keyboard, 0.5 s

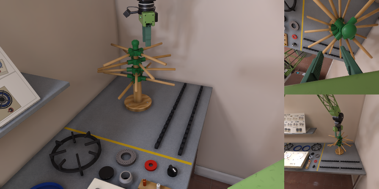R 12 329 925, 0 100 0, -18 0 98, 51. Base. Camera 688, -1 54 84, 100 3 0

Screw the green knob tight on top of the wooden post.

> a21 r26 w20 q40
